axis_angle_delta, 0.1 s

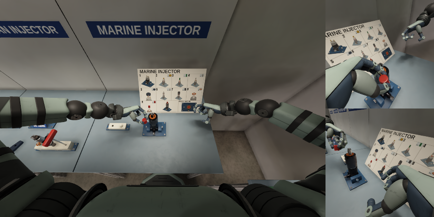R 425 -182 179, -34 60 -73, 87 49 0, 35, tips 13 7 93, 13 71 93, 5 37 62, -8 34 55. L 399 93 194, -32 -60 -73, -89 46 1, 14, tips 13 -25 104, 21 -51 105, 5 -53 105, -9 -36 47. Base. Head 0 54. Camera 126 0 676, 58 0 -82, 0 -100 0

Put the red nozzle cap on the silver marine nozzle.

right position: 0.0 0.0 0.0; gripper: 3.5; thumb: 0.0 0.0 0.0; index: 0.0 0.0 0.0; middle: 0.0 0.0 0.0; ring: 0.0 0.0 0.0
left position: 2.8 -2.1 2.4; rotation: -0.22 -0.21 -0.95 2.1; gripper: 0.0; thumb: 0.2 -1.7 -0.6; index: -0.2 0.8 -0.3; middle: -0.1 1.0 -0.4; ring: 0.0 0.0 0.0
base: 0.0 0.0 0.0
